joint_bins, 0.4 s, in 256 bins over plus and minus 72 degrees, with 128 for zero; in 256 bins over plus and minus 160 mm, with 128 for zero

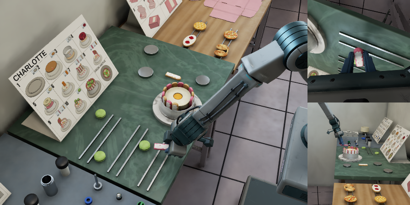R joints -36 35 -2 108 -43 31 52, 550 235 68, 39 -18 -90, -27 92 -30, 22. Torso joints 539. Base. Camera 312 899 1065, 27 -62 -74, -92 -40 -1

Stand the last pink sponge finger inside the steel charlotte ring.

129 123 128 133 105 152 77 50 128 128 128 128
